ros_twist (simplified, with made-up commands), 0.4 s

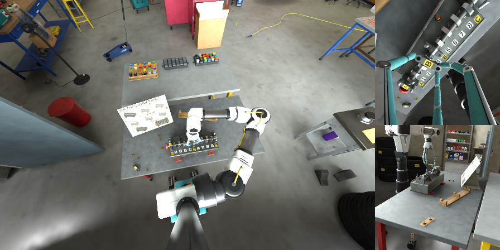R 350 -126 223, 0 1 -100, -99 -10 0, 54, tips 0 -71 200, 12 8 201, -12 7 201. Base. Camera 44 -24 1136, 45 -10 -89, -23 -97 0

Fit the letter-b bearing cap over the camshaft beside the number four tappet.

twist: {linear: {x: 0.006, y: -0.020, z: -0.017}, angular: {x: 0.00, y: -0.02, z: -0.15}}
gripper: {position: 0.039}
thumb: {thumb_x: 0.000, thumb_y: 0.000, thumb_z: 0.000}
index: {index_x: 0.000, index_y: 0.000, index_z: 0.000}
middle: {middle_x: 0.000, middle_y: 0.000, middle_z: 0.000}
cmd_vel: {linear: {x: 0.000, y: 0.000}, angular: {z: 0.000}}
